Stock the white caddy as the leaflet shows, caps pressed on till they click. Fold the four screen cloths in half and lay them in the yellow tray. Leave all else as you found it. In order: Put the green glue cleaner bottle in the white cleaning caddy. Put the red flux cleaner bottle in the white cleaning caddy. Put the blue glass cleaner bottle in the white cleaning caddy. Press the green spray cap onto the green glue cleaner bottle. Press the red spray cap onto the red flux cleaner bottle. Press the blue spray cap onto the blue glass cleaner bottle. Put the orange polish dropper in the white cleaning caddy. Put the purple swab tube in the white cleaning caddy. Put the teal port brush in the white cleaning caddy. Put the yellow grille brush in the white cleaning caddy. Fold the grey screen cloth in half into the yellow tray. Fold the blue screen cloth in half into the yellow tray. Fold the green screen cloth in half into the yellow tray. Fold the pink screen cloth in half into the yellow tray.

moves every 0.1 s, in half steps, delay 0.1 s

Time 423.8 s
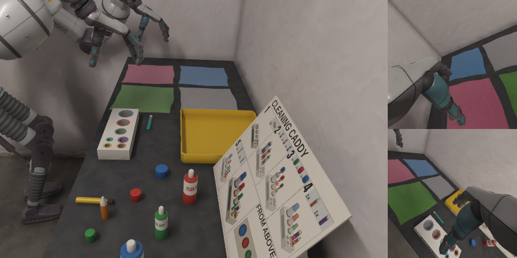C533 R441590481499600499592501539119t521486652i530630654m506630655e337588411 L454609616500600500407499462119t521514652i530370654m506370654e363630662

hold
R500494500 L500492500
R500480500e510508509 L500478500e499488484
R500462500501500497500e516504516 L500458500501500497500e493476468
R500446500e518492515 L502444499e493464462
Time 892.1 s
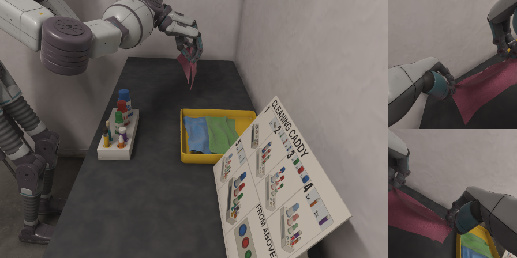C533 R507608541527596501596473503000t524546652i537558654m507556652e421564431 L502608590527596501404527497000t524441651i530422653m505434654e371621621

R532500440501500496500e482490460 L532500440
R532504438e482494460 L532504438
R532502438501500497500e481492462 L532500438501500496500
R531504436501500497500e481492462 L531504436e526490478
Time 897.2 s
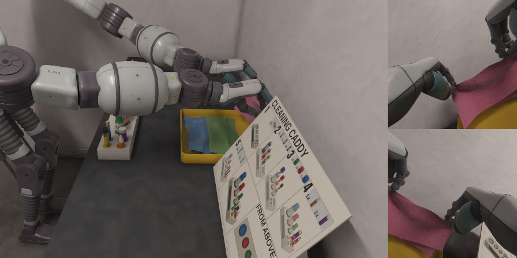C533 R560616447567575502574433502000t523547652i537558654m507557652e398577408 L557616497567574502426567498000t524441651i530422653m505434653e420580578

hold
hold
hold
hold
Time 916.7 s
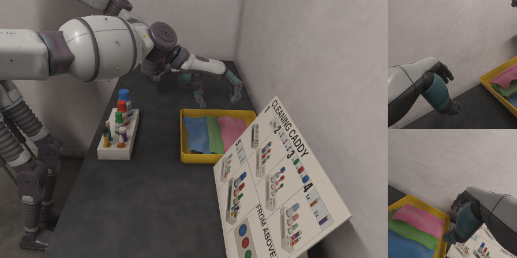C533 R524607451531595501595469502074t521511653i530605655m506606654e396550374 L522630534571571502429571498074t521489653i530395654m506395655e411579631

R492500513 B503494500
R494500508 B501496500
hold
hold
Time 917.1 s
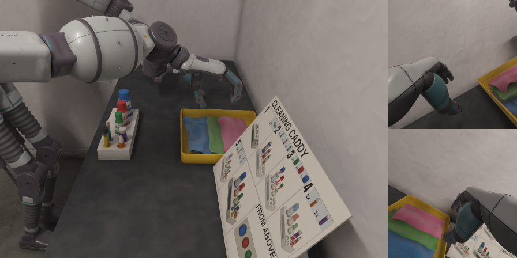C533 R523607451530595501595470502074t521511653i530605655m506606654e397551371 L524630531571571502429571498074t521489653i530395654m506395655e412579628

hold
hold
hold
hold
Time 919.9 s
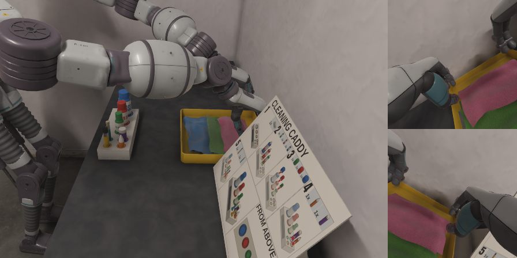C533 R553635448509600500600491503026t521535653i530581655m506582654e421557398 L550633499513599501401513497026t521465653i530419655m506418655e437562579

R513518500 L518518490499500509500
R510512499499500503500 L512512492500500506500
L506504494
R502502499
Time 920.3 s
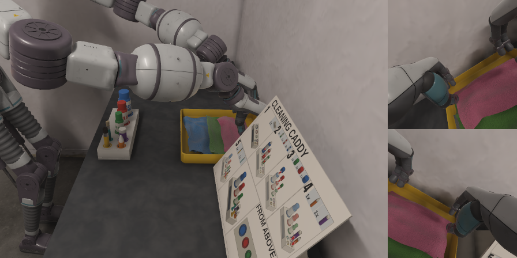C533 R555638448507600500600493503026t521535653i530581655m506582654e423558402 L553637497506600500400506497027t521465653i530419655m506418655e437562571

hold
hold
R500500500 L501502502
R502504499 L503506501
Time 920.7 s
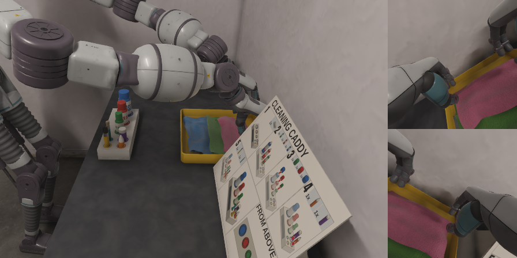C533 R555638448507600500600493503026t521535653i530581655m506582654e423558402 L553637497507600500400507497027t521465653i530419655m506418655e437562572

R504508501501500502500 L504510501499500503500
R507510502501500504500 L506510500499500504500
R508510499 L508508499
R506510500501500502500 L508510499501500502500
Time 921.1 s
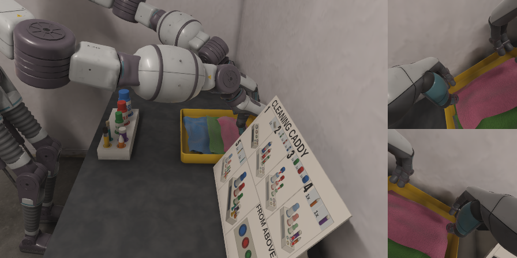C533 R556640448505600500600495503026t521535653i530581655m506582654e424559404 L554639497505600500400505497027t521465653i530419655m506418655e437562569

R504512501499500503500 L507512502501500502500
R506510500499500504500 L505510502499500503500
R507510502 L504508501499500504500
R505510502501500502500 L506510500
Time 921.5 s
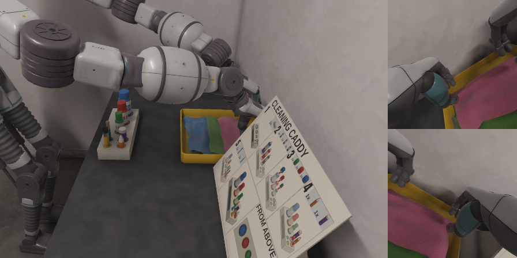C533 R557642448503600500600497503026t521535653i530581655m506582654e426559407 L555641497503600500400503497027t521465653i530419655m506418655e437563565

R503512501501500502500 L506510500501500502500
R504510499499502503500 L504512501501500502500
R504510501499500503500 L504510499499500503500
R504510501 L503510501
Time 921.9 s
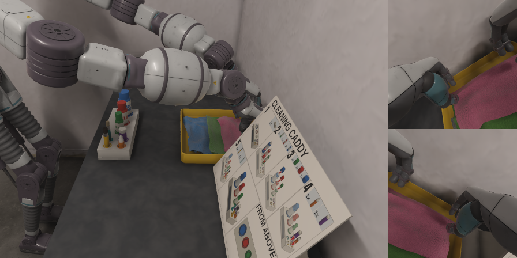C533 R558644448501600500600499503026t521535653i530581655m506582654e427560409 L556643497501600500400501497027t521465653i530419655m506418655e436563560

R502512499501500502500 L501512504
R501512502 L501512502
R502512499 L502512499
R502512499 L502514499
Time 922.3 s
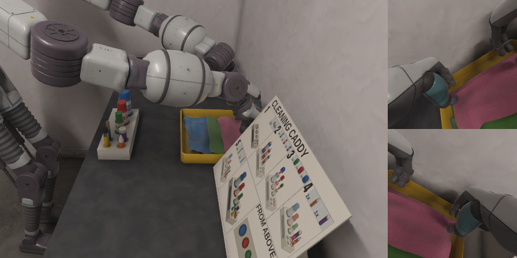C533 R558647448500600500600500503026t521535653i530581655m506582654e428561411 L556645497500600499400500497026t521465653i530419655m506420654e436563560

R500498500 L500498500
Lm500497501
Lm500497501
hold
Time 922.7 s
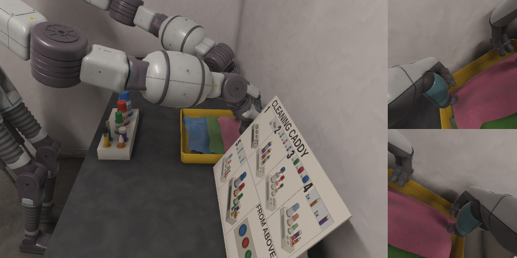C533 R558647448500600500600500503026t521535653i530581655m506581654e428561411 L557645497500600500400500497026t521465653i530419655m506420654e436563560

Lm500497501
R502500499 L502502499
R502502499t500502500i500497500m500498500 Lt500497500i500503500m500502500
R500504500t500501500i500498500m500500501 L499506498501500502500t500495499i500503499m500501499
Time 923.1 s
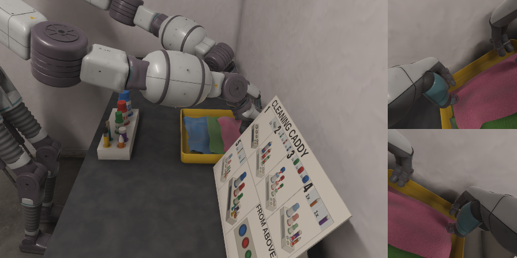C533 R558647448500600500600500503026t521535653i530581655m506581654e428561411 L556645497500600500400500497026t521465653i530419655m506419655e436563559

R496508499t501510498i500493498m500497499 L497510497t501485496i500509497m500504498
R495508498t500501500i500498500m500498500 L495510498t502477493i500514496m500507498
R493510498t500503499i500497499m500498499 L494508500t502479493i500513496m500507498
R494508500t501510497i500493498m500496499 L494508500t501488496m500505499
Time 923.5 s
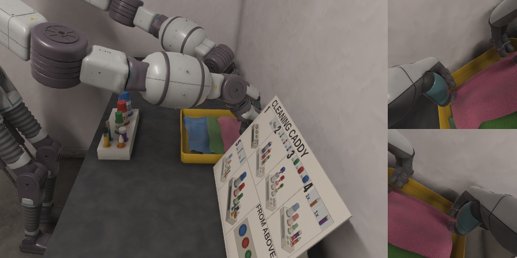C533 R558648448500600500600500503017t522540652i530576654m506579654e427562410 L556647497500600500400500497000t523447649i530431651m506425652e436564559

R494510500t500499501i500501501m500499501 L494510500t499516505i500491503m500496502
R496508499498500501500t500501500i500499500m500499500 L495510498
R496508499t499493502i500506501m500501501 L495510498
R496506501 Li500498501
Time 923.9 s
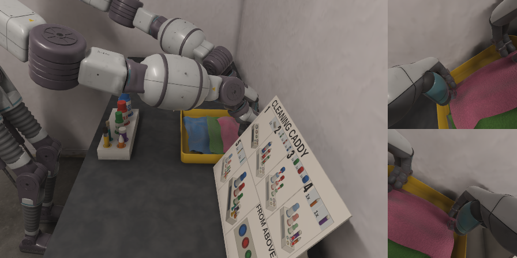C533 R556650448500600500600500503013t522542652i530574654m506577654e427563410 L555648497500600500400500497011t522456652i530425654m506424654e435565559

R497504499i500503501 L498502501
R500500500
hold
Lt500502501
